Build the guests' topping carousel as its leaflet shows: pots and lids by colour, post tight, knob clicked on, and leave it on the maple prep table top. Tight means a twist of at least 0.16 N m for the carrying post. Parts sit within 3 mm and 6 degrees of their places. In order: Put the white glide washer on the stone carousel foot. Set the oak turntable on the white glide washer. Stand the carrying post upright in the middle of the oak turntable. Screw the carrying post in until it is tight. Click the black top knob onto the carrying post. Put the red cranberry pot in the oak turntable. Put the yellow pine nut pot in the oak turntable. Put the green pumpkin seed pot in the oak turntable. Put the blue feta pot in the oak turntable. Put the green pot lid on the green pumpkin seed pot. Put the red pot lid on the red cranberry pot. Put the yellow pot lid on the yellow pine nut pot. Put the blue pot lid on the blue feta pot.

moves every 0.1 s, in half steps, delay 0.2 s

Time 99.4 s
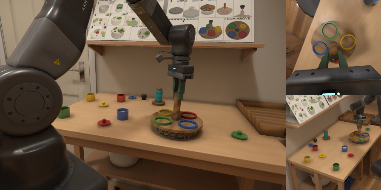C514 R536536411500600500482500598026e477420368

R498498498500600500500
R498498498500600500500
R498498498500600500500
R498498498500600500500
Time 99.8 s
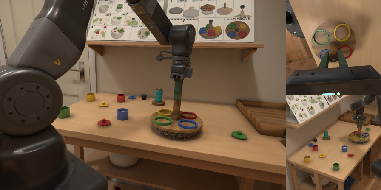C514 R536536411500600500555500584026e477420368

R498498498500600500500
R498498498500600500500
R498498498500600500500
R498498498500598500500
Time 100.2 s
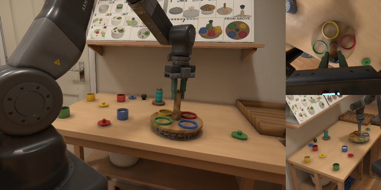C514 R536536411500600500597500523026e477420368

R498498498500598500500
R498498498500600500500
R498498498500600500500
R498498498500600500500
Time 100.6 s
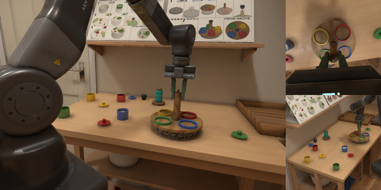C514 R536536411500600500586500450026e477420368

R498498498500600500500
R498498498500600500500
R498498498500600500500
R498498498500600500500
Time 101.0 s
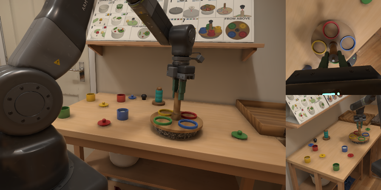C514 R536536411500600500528500404026e477420368

R498498498500596500500
R498498498500582500500
R498498498500566500500
R498498498500558500500
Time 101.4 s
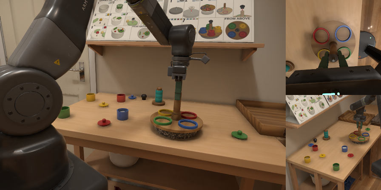C514 R536536411500600500460500408026e477420368

R498498498500552500500
R498498498500534500500
hold
hold
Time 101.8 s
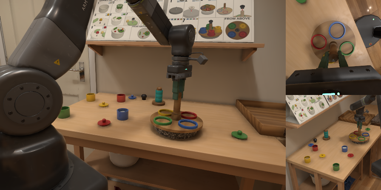C514 R536536411500600500431500427026e477420368

R498498498500524500500
R498498498500548500500
R498498498500556500500
R498498498500556500500
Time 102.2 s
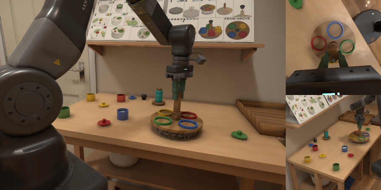C514 R536536411500600500416500445027e477420368

R498498498500556500500
R498498498500554500500
R498498498500534500500
hold
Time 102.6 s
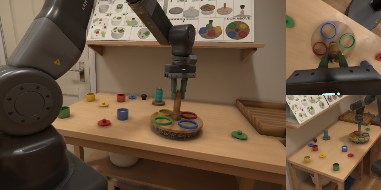C514 R536536411500600500402500478027e477420368

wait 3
R498500500
hold
hold
R498500500500502500518
hold
hold
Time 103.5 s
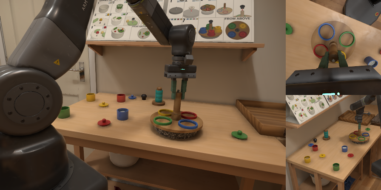C514 R536536411500600500402500483026e477420368

hold
hold
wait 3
R498484498
R498468498
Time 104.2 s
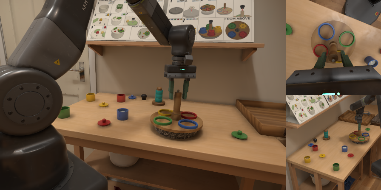C514 R536537411500600500401500483044e477421368

R498458502
R499458510502500500503
R494472538510502501500
R488490567516504502505
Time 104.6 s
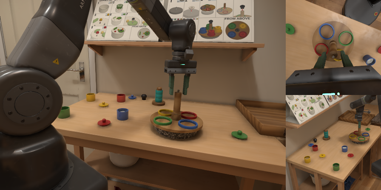C514 R536530412500600500401500483044e475418365

R477506590522506504500
R464516601524506504507
R456524604524506502500
R448530599524506502500
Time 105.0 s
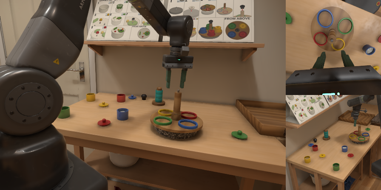C514 R532529428498599513401500487051e474420370

R445534595524504502500
R445538591522504502504
R443540591520504502500
R443540591518504502500
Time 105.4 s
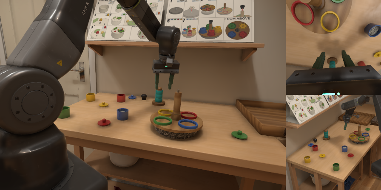C514 R522536450497596529400500490055e472424379

R443540589518504502500
R443540589516504502500
R447538591514504501500
R451538594514502501503
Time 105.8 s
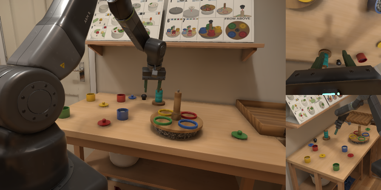C514 R510545470497591541400500493055e469431391

R459536596512502501500
R466532599510502499500
R482524605508502499500
R498516604508502501500
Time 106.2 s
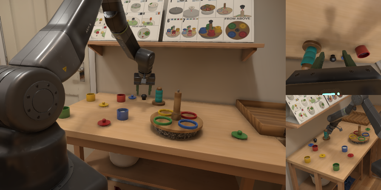C514 R500553491498587548400500495058e466441404

R511508592
R519502574504500500500
R517500550
R513500529
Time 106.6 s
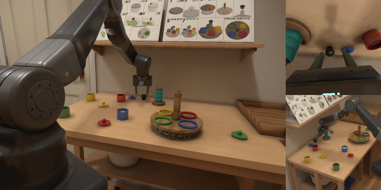C514 R500557513498586552400500496058e467455415

hold
hold
R500496498
hold
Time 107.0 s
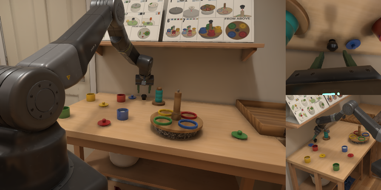C514 R502557519498585552400500496058e467458417

R502500498
R502508496
R500516496
R500526498
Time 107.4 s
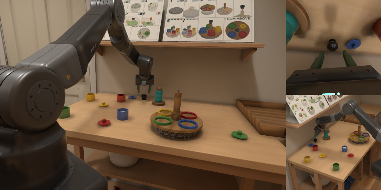C514 R502558519498585552400500496058e468459417

R500532498
R500528498
R500516496
R500506496
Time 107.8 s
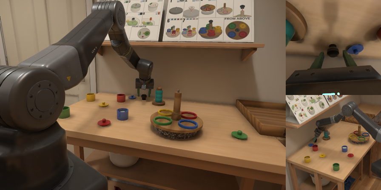C514 R502564519498585552400500496058e468462419

hold
R500498498
R500498498502500500467
hold
hold
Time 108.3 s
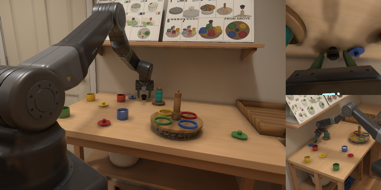C514 R502565519498585553400500496058e468463419

hold
hold
hold
hold
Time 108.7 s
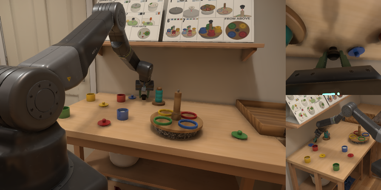C514 R502565519498585553400500496036e468463419

hold
hold
hold
R502498496
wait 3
R498488496
R495478489
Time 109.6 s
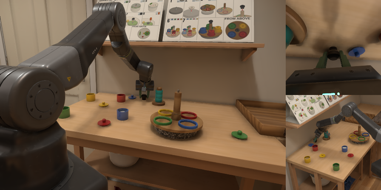C514 R503565519498585553400500496036e468462419

R487472467500498500500
R483470442500496500500
R488462420500494500500
R497456405498494500500
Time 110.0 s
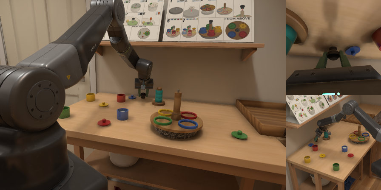C514 R500560512497585553400500495036e467455414

R507452402498494500500
R515452403500494500500
R521450404500494500500
R523450404498494500500
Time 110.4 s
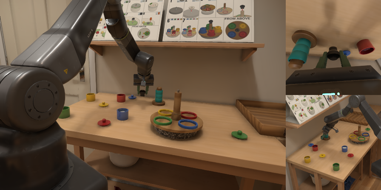C514 R501551492495585553400500491036e468439400

R523450406498494502500
R525450406500494502500
R527450404
R529450406498496500500
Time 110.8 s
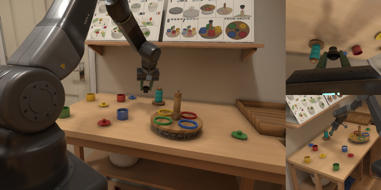C514 R506540471493585553401500486036e469427385

R529450406498496500500
R531452407500496500500
R533454405500496500500
R535456407498496500500
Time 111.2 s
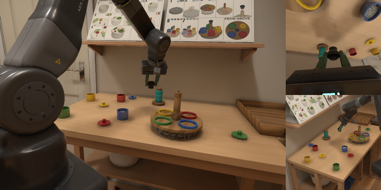C514 R512530451491585553401500484036e469418368

R541460408498496500500
R547466408
R555476409500498500500
R558486415500496500500
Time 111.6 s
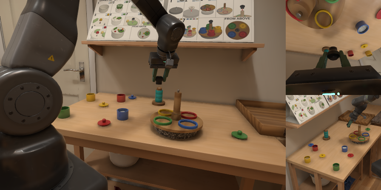C514 R521521430490585552402500481036e468413355

R557494429
R551500447
R535504465
R522506480
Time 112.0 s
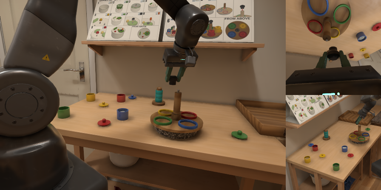C514 R533520415489585552402500480036e472413350

R509504489
R500500496
hold
hold
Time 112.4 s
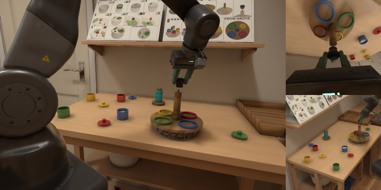C514 R536521412489585552402500480036e475414350

hold
hold
hold
R498500502
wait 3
R496508500
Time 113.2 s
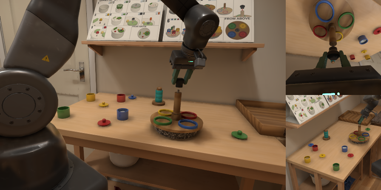C514 R536521412489585552402500480036e475414350

R496520500
R498530500
R498530500
R498524500
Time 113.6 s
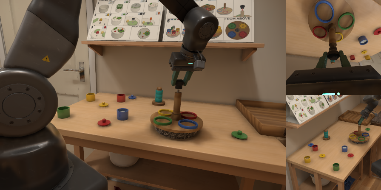C514 R536524413489585552402500480036e477415352

R498522500
R498522500
hold
hold
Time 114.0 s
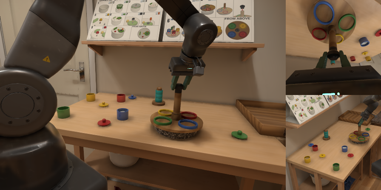C514 R536526413490584553402501480036e478415352

R498514500
R498506500
R498498500
R498492500
hold
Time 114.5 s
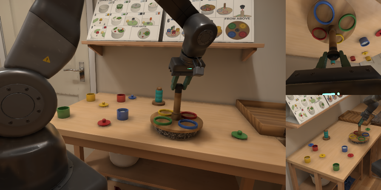C514 R536526413490584553402501480036e477415352

hold
R498490498500500500515
hold
hold
hold
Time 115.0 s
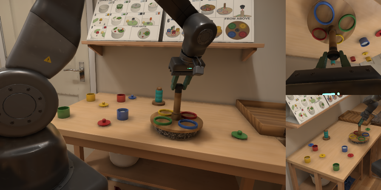C514 R536526413490585552402500480036e477415352

R498492498
hold
hold
hold
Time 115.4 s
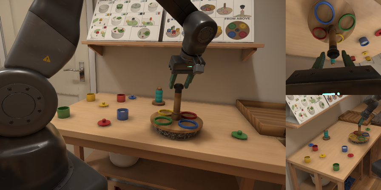C514 R536525413490585552402500480051e477415352

hold
R498484500
R496468500
R491460505
R482462516500498500503
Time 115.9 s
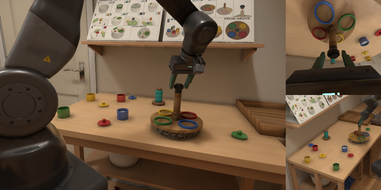C514 R536523413490585552402500480051e475414351

R464480539
R448500561500500500505
R436516576
R434526582
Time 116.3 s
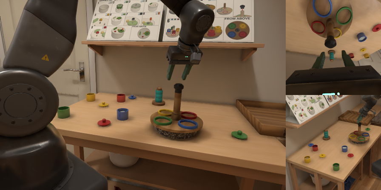C514 R530517419489585552402500479055e470413351

R434530582
R436532582500500500505
R438532584
R438532584
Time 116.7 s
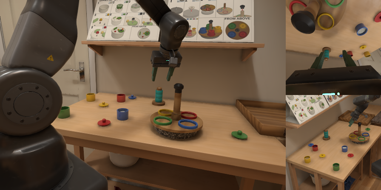C514 R516523437489585552402500479061e467415361

R438532584502500500500
R440532585502500500505
R440532585
R440532585
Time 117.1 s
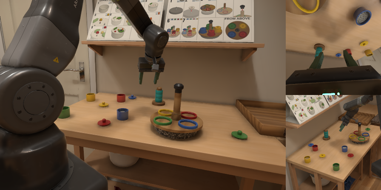C514 R503531456489585551402500479066e465419373

R440532583
R438532582502500500505
R438532582
R438534580
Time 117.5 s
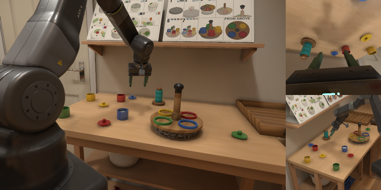C514 R490539475489585551402500479071e461426387

R436534578
R437534574500500500504
R444530565
R453526552
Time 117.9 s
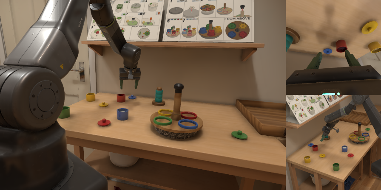C514 R476546494489585551402500479075e455436400

R469518533
R480510518
R491504505
hold
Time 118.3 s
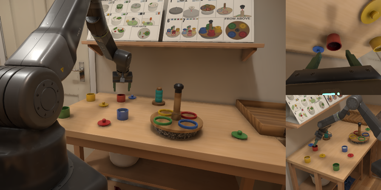C514 R467552504489585551402500479075e451441407

hold
R500496498
hold
R502496498
R502496496
R502496496
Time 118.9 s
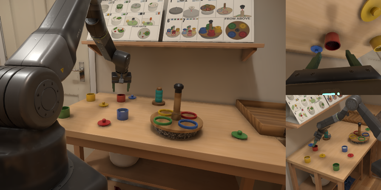C514 R466552505489585551402500479075e451442407

hold
hold
R500510496
R500524496
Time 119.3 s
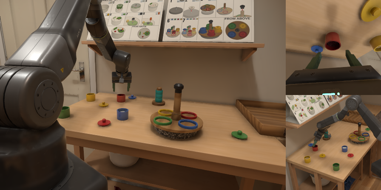C514 R467552505489585552402500479075e451442407

R500540496
R500546498
R500538498
R500522496502500500500
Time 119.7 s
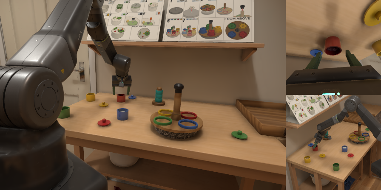C514 R467560505489585551402500479075e451446410

R500510496
hold
hold
R500496498500500500467
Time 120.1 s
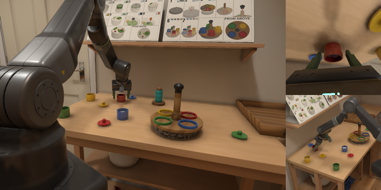C514 R467564505489585552402500479075e452447412

hold
hold
hold
hold
hold
